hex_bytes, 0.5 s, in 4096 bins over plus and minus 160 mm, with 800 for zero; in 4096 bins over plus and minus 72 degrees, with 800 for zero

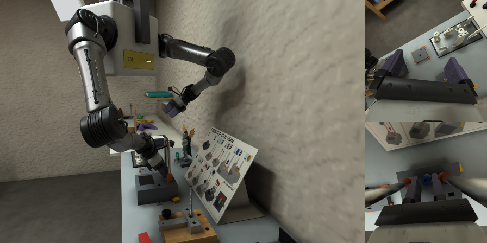R -79 405 961, 55 82 15, 26 0 -96, 27. L -79 182 1272, -76 64 -5, 25 37 89, 94. Camera 505, 0 18 98, 100 0 0

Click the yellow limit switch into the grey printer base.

79C89F5947CC7AF8B2716800800800800800800000
